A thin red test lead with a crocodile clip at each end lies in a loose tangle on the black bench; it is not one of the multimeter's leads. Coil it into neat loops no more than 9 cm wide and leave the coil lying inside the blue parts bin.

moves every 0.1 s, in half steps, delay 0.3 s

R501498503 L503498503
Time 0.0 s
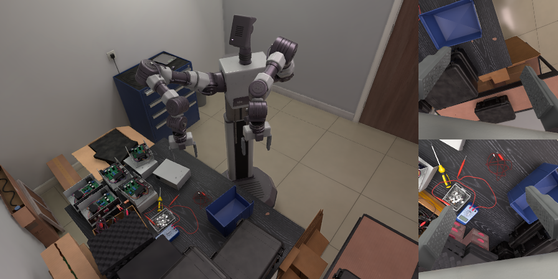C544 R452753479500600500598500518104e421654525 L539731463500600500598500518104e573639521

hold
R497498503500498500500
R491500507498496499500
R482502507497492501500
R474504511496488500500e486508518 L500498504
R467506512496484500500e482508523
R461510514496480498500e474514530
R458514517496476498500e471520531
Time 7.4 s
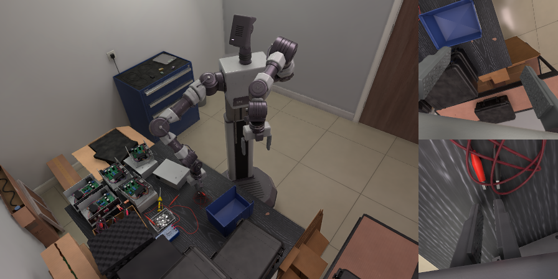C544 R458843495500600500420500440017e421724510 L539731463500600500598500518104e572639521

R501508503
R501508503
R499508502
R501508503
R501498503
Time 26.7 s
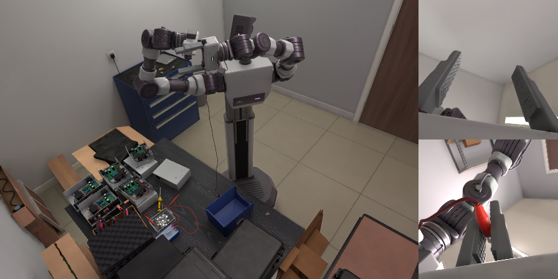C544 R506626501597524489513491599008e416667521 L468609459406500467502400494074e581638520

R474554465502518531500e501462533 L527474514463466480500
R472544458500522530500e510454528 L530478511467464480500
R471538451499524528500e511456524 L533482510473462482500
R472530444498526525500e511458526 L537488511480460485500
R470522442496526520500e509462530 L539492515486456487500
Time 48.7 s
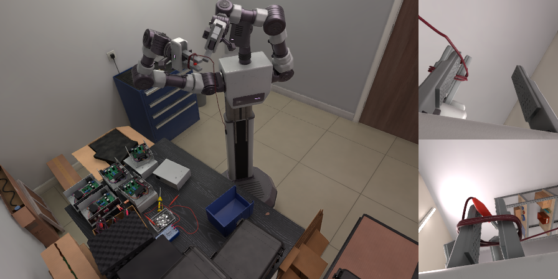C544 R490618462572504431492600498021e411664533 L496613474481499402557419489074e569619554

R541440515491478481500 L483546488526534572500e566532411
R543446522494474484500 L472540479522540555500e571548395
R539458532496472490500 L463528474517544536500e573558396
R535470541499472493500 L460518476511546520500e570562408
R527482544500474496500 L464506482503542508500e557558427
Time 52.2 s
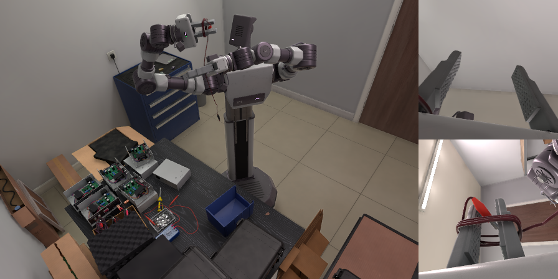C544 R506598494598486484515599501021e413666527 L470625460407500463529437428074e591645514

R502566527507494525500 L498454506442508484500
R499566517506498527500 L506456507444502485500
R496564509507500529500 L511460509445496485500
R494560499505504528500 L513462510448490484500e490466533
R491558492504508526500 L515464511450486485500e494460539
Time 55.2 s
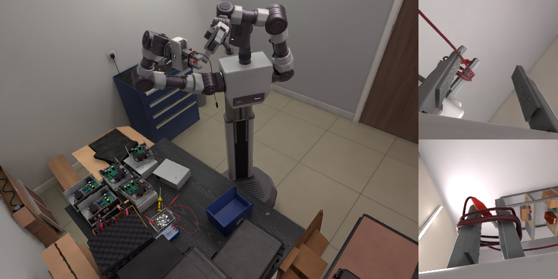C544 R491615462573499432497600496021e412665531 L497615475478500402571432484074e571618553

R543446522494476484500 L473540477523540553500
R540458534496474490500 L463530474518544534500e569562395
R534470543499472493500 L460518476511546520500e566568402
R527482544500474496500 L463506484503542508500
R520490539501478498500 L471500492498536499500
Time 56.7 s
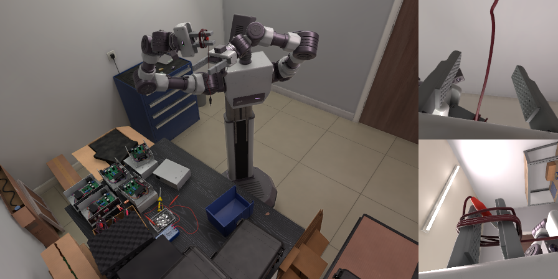C544 R504599471590483459516598493021e415665525 L486627468433500426573489433074e596636521

hold
hold
hold
hold
hold
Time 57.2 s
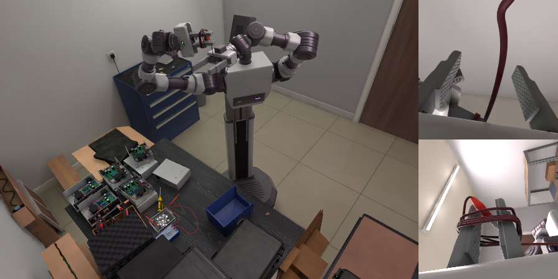C544 R504599471590483459516598493021e415665525 L486627468433500426573489433074e596636521

hold
hold
hold
hold
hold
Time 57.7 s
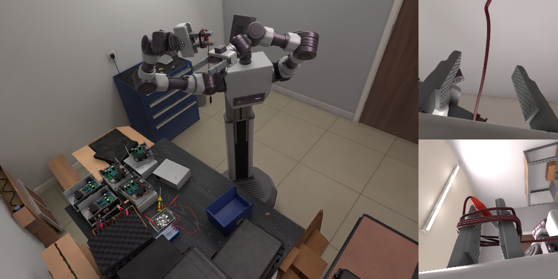C544 R504599471590483459516598493021e415665525 L486627468433500426573489433074e596636521

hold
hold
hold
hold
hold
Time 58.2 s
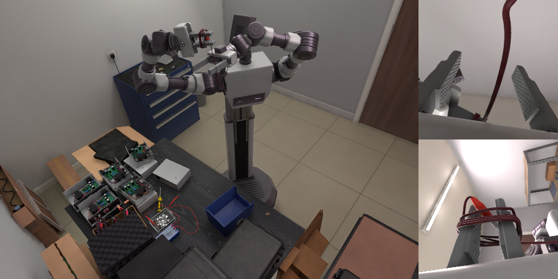C544 R504599471590483459516598493021e415665525 L486627468433500426573489433074e596636521

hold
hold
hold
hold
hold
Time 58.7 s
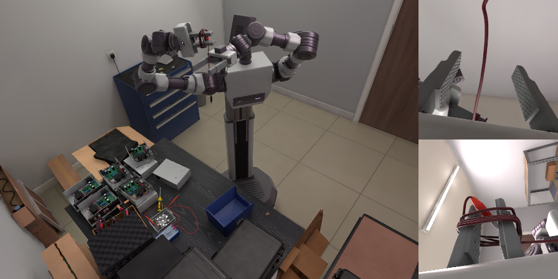C544 R504599471590483459516598493021e415665525 L486627468433500426573489433074e596636521

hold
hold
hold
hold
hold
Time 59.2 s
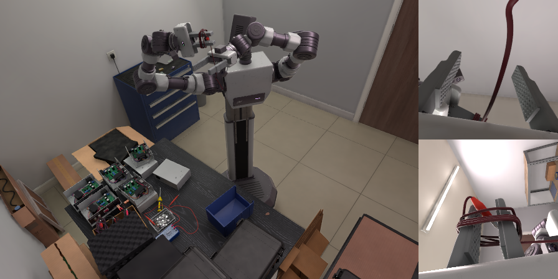C544 R504599471590483459516598493021e415665525 L486627468433500426573489433074e596636521

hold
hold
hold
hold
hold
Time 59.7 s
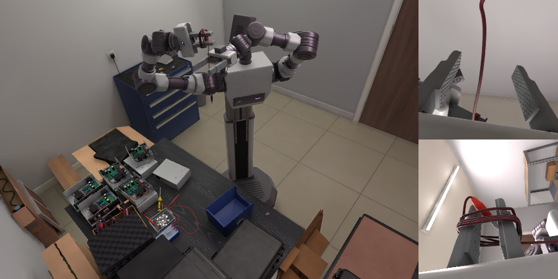C544 R504599471590483459516598493021e415665525 L486627468433500426573489433074e596636521

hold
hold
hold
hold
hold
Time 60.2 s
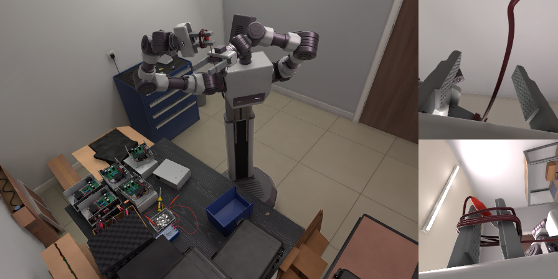C544 R504599471590483459516598493021e415665525 L486627468433500426573489433074e596636521

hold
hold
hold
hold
R504494510500498500500 L500500500498504499500
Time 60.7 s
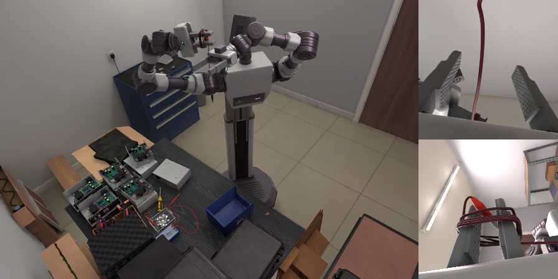C544 R504599471590483459516598493021e415665525 L486627468433500426573489433074e596636521

R507490520500496500500 L494502498497508497500
R508484527498492499500 L490506493493512495500
R507478529499490497500 L486508492491518492500
R507474535499486497500 L479512489488522488500
R510476543501482498500 L473510486484526487500
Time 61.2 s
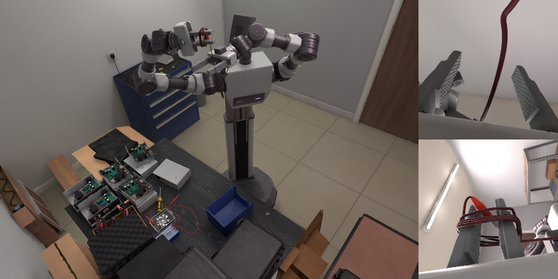C544 R504597474590482461516598493021e415664525 L484627467429500429570486430074e596638520

R511484550500482500500 L469504487477530484500
R511494557502482501500 L467496486471532481500
R510504559504482502500 L466488488465532481500
R508514562505480504500 L464482487459530478500e472510490
R507524560504480506500 L465474490451528477500e461500499
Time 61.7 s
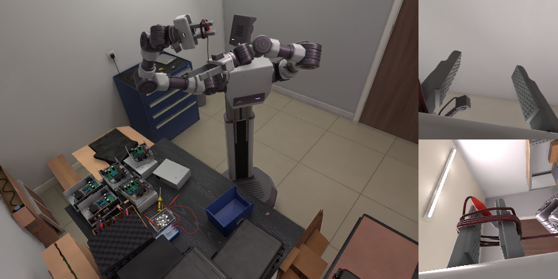C544 R506593483595482473518598496021e416663525 L477629463416500446551467421074e597646513

R505536559504482510500 L466468492445526476500e453494504
R504548552506484516500 L469462496442524478500e447492508
R506554546508488521500 L476460496441518479500
R507564535509490525500 L486456503441512481500
R503566528507494525500 L498456506442508484500
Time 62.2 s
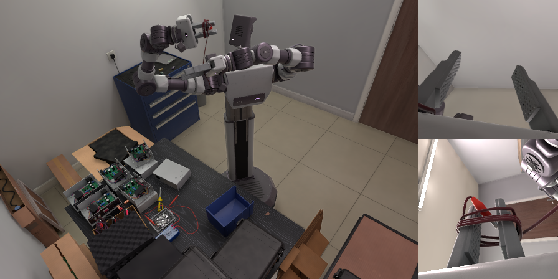C544 R507602497599490488510599504021e414667526 L468623459405501469521426436074e589646513

R499568517506498527500e490502518 L507454509444502485500
R496564509506500527500e492496518 L509460508445498485500
R491560501505504528500 L511462509448490484500
R488560493503508528500 L513464510450486485500
R484558482503512528500 L518466510452480484500
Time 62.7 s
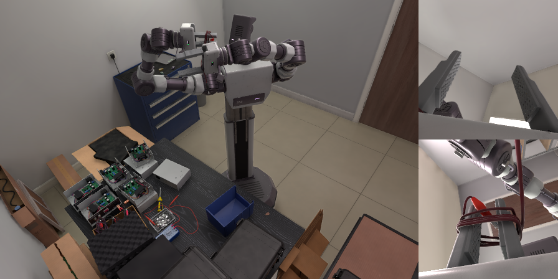C544 R506616501599509491491599509021e411668529 L467614460404501472507404473074e582640518

R482556475503514528500 L521470511453476482500
R481550468503516529500 L523474512458470482500
R479546463500518530500 L525478513462466482500e495450568
R477538458500520530500 L527480514469464480500
R475532452499522528500 L529484513474460480500
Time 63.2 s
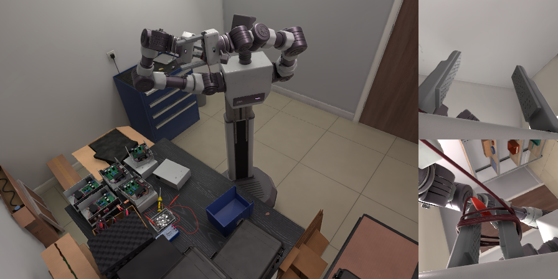C544 R502630496593531483471595514021e412663532 L470606461410500456494401513074e584630528

R474524448498524525500 L533490514479458482500
R473516445496526520500 L537496516484458487500
R478506449493526512500 L539498515491456492500e474478552
R485496459490526504500 L540498513497456497500e468490534
R488490462486526496500 L538500512503456503500e461498520
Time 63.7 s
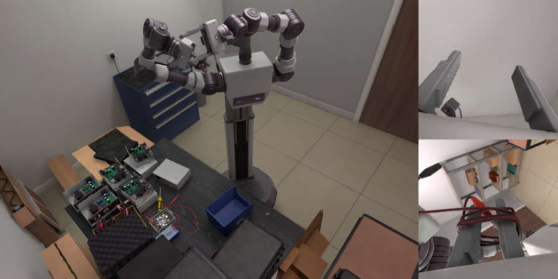C544 R494638482579550465454587521021e417653535 L478603464431500428471408528074e581619547

R489482465484524491500 L538502514507458509500e457502514
R490476467483522488500 L536506518510462517500e454506506
R493474471482520486500 L535506519512464527500e452510499
R496470474481518483500 L534508521515468537500e453512497
R499464476480516481500 L534510521517470546500
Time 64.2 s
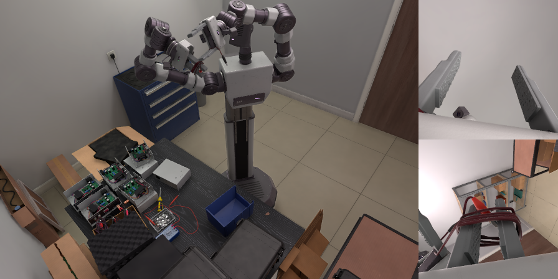C544 R491635474573543447461590519021e416654536 L485604466457500410469406515075e573618552

R497458471479514478500 L535516526519476558500
R496450468478510475500e488536482 L537522531520480571500
R498442469478506471500e490538476 L535530530521486589500e498502499
R507436475478502469500 L530538526523492603500e507496509
R512434483480498470500 L522544520525502615500e524492506
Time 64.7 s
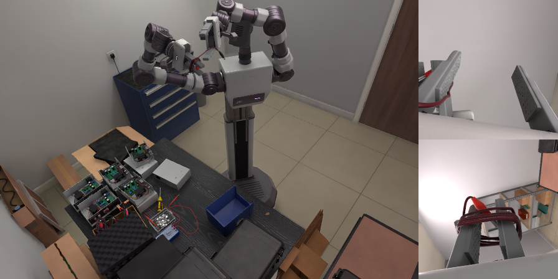C544 R490627466570522432478597508021e412661535 L493607471478500403509400498074e566619553

R517432492483492473500 L514546517527510616500e537494490
R526432500486488477500 L506548511526518607500e548506459
R534434506488484477500 L497548503526526592500e556518435
R544438514491478481500 L483544488526534572500e564532412
R545446521494474484500 L473538477524540556500e569550395
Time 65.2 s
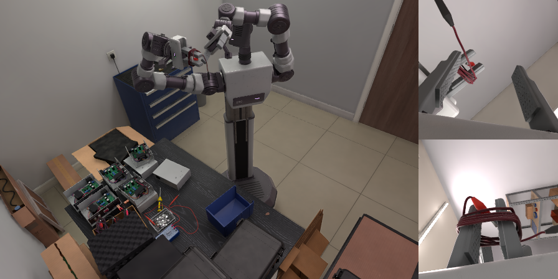C544 R492611462574495433501600493021e412665530 L497618475475500403582446479074e574618551

R540456534497472488500 L463528474519544536500e569562395
R534472543499472493500 L460520476513546521500e567566405
R526482546500474496500 L463508484504542506500e558558425
R520490541500478500500 L471500492496536498500e543548444
R512494529500486500500 L483496499494522498500
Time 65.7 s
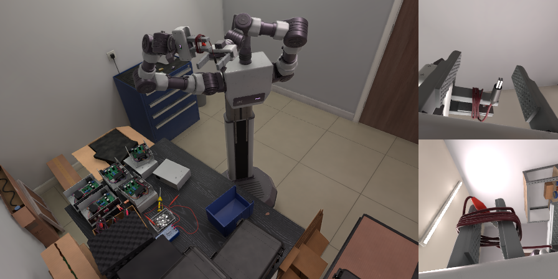C544 R501600466585483450514599491021e415664526 L490627470446501416584490446074e590629529

L493496501496510498500
R504498506
hold
hold
hold
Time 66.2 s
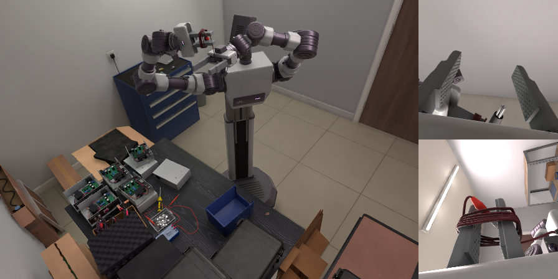C544 R504599471590483459516598493021e415665525 L486627468433500426573489433074e596635522

hold
hold
L502498505
hold
hold
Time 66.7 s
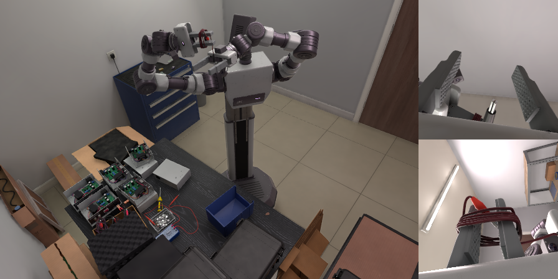C544 R504599471590483459516599493021e415665525 L486627468433500426573489433074e596636522

hold
hold
L511498515
L521498528
L534498547
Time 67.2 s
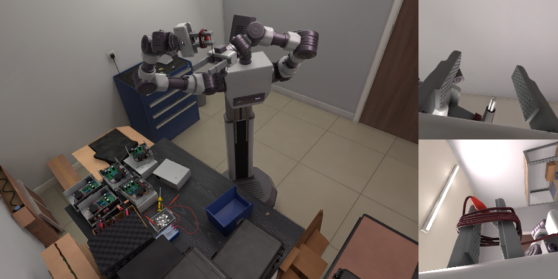C544 R504599471590483459516598493021e415665525 L486627468433500426573489433074e596636522

L543498562
L549496569
R504500506 L551498569e540480534
R504510502 L551500563503500497500e541480537
R503524499500498500500 L552502552507500494500e541482537
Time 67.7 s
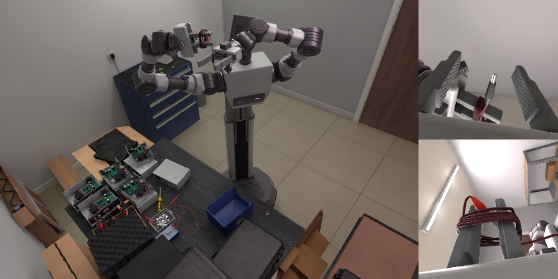C544 R504599471590483459516599493021e415665525 L493627478433500426573488433074e602633526

R504538495501496503500 L551504539514500488500
R506548496501494503500 L551508528518498484500
R508560492501492503500 L552516522520498483500
R508570492501492503500 L556522517522498483500
R508580492500490504500 L557532514522498483500
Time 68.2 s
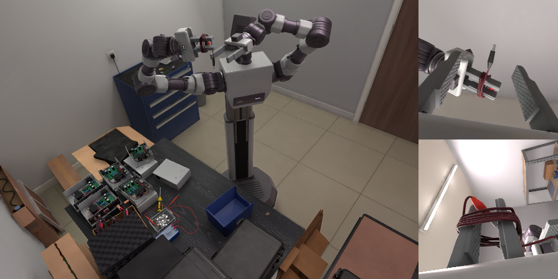C544 R504605470591484461515599494021e413669525 L505628490433509426573489432074e612628535

R510588491500490504500 L557542514523498482500
R511596489502488505500 L557554514521498481500
R511604489502488505500 L557562514523498482500
R511610489501486507500 L555568513523498482500
R513620486501486507500 L554572512523498482500e532510511
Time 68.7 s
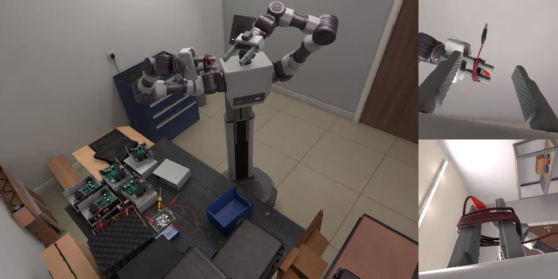C544 R506625467594487468513599496021e409680526 L518636493437532429572491432074e620629539

R513624486501486507500 L551578513521498481500e533504520
R513628486501486507500 L549580512520498483500e529508514
R512632488501484509500 L544580514522500483500e520512498
R511636485502482510500 L541580511523500482500
R512638481502482510500 L535576509523498482500
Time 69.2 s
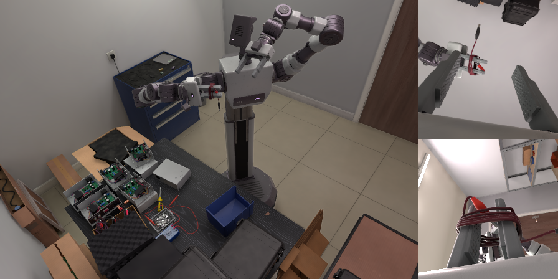C544 R508654463597492478508600498021e406690528 L530654495445553436572492431074e628631542

R512642481502484512500e512516477 L532574507523498482500
R512642483502484512500 L528572510523498482500e497502497
R511640485500484511500 L528570512521498481500e496498500
R514642488500482511500 L527568514521498481500e492498494
R514640487499482513500 L526568511520498483500e488506477
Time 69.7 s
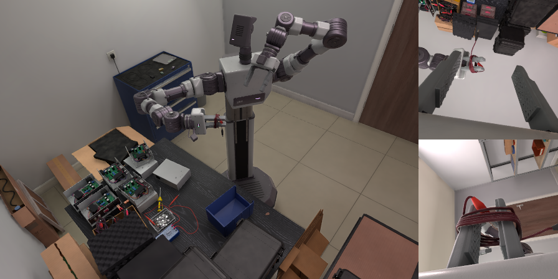C544 R510688459600500492500600500021e407696525 L538673496454572447572495431074e630634539

R513640484501482513500 L525572507522498483500e487512470
R512638483501482513500 L526572505522498483500e485514470
R511636485499484513500 L525572508523500482500e483514469
R510632487498484514500 L524572510521500481500e480506476
R509628489498484514500 L523574512521498481500e477502482
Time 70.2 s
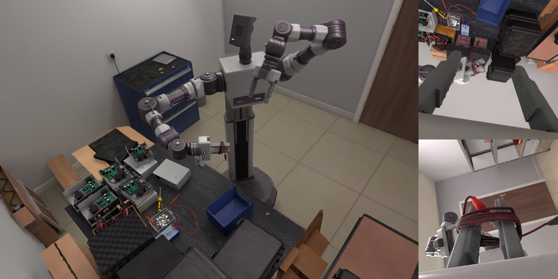C544 R513722454599509507491600499021e414701513 L544690498467586461572496431074e628635536

R508622491496484514500 L524574510520498483500e477506477
R508620491496484514500 L524574510522498483500e476516466
R509612489496484516500 L524574506522498483500e472522458
R509610489497484518500 L522576505522498483500
R508606491494484519500 L521576507520498483500
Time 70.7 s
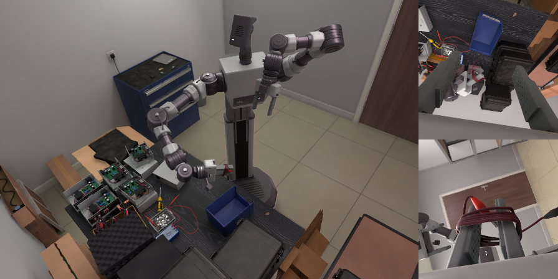C544 R514753451596520520481598495021e426708500 L549708499481595477573498431074e623637530

R508608492493482521500 L520578509521498481500
R508606492492480525500 L520578509520498483500e460524461
R506604492491482527500 L517578505517500486500e468520469
R506598492488484528500 L516578503510500491500e478526471
R504590495487488525500 L514580502506500496500e487540464
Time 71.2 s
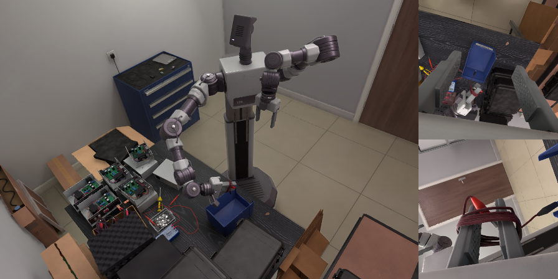C544 R516780448587535533467593487021e444715488 L554727500496600495574500432074e615643520

R504580500488490523500 L513580499
R502572501489496521500 L510580498
R502564501489498521500 L507582499
R499560502490500519500 L507582499
R498556504492500518500 L506584496
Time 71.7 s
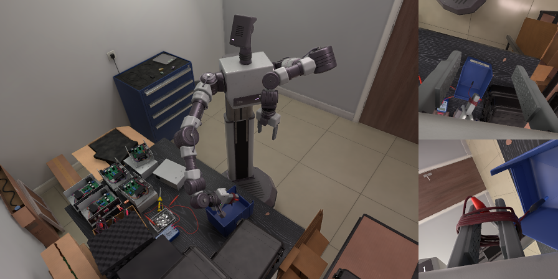C544 R517802446575555537451584475021e460721483 L557747499500600501574501432074e612652512

R498552504492502518500 L506582496
R501548503490500518500 L506578496
R501544503491500516500 L505562498
R499540502491500516500 L503544499
R501534503492500514500 L502522501
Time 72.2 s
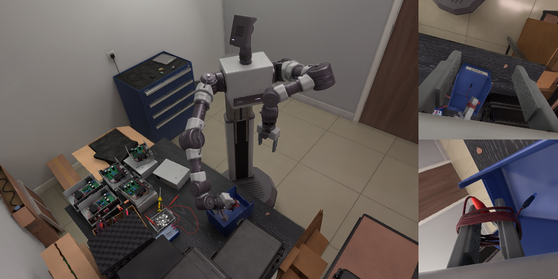C544 R516816446566568533439573470021e465724482 L558767498500600501574500432074e611667504

R501528503492500514500
R500524504494500515500
R498520506494500515500 L501498503
R496518509494500515500e509498499
R495516513492500514500e500496500
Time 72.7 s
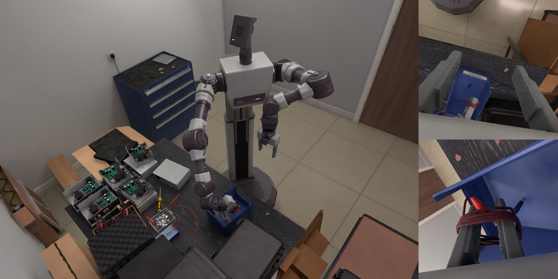C544 R516824446557577528431564465021e469724481 L558773497500600500574500432074e611672502

R495516517492500514500e498496499
R492514518492500514500e496492498
R495512517495500513500e503494497
R494508515495500511500e501496498
R495506511496500509500e502500501
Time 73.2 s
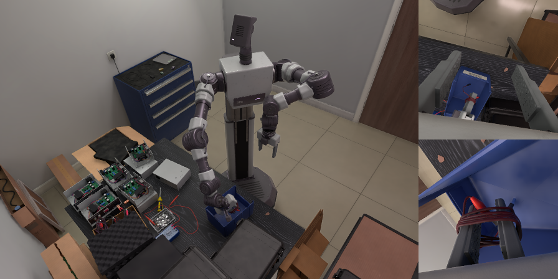C544 R514829448548585523424553462021e468722480 L558773497500600500574500432074e611672502

R498502510497500507500e498506504
R499500508e504504502
hold
hold
hold
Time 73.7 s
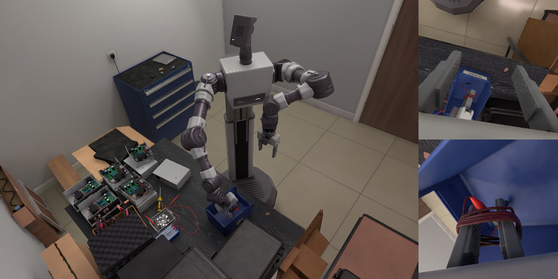C544 R513831450542588521421547460021e467721481 L558773497500600500574500432074e611672502

hold
hold
R499498502 L498500504
hold
hold
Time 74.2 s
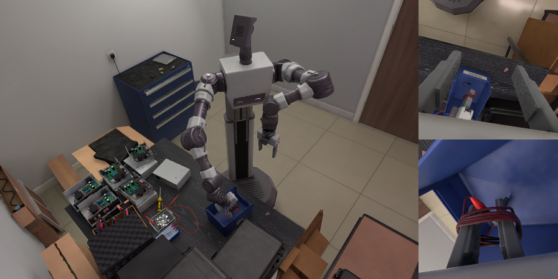C544 R513831450542588521421547460021e467720480 L558773497500600500574500432074e611672502

hold
L501498503
hold
hold
hold
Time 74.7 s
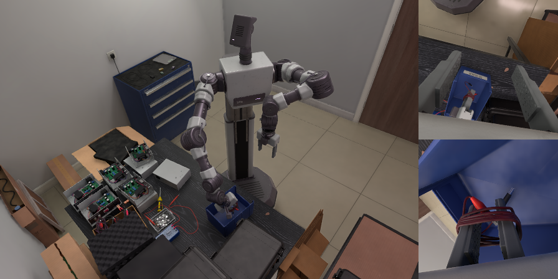C544 R513831450542588521421547460021e467721480 L558773497500600500574500432074e610672502

hold
hold
R501496503
hold
hold
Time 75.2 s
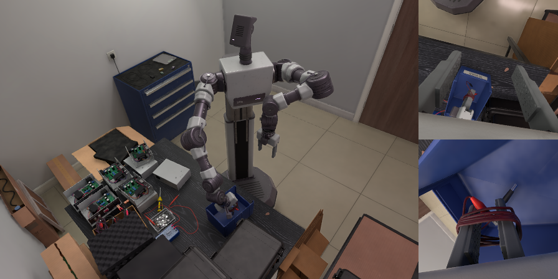C544 R513831450542588521421547460021e467721480 L558773497500600500574500432074e610672502

hold
hold
hold
hold
R500500504500506504500
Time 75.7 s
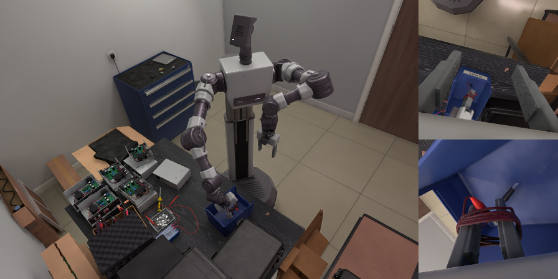C544 R513831450542588521421547460021e467720480 L558773497500600500574500432074e610672502

R502500505501510509500
R502502505503518514500e506506501
R503504508503524519500
R501508509503532523500e503514503
R501508507503534523500
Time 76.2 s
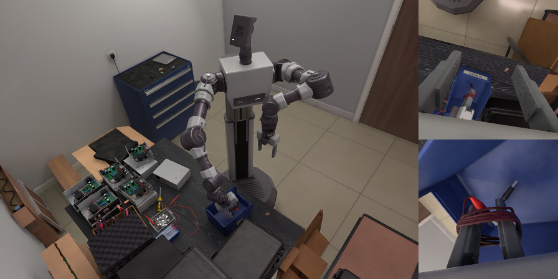C544 R513831450539590519417543466021e467720480 L558773497500600500574500432074e610672502

R501508509503534523500
R501508509502534520500
R503508508502536520500
R502508505500536520500
R504508506501536518500
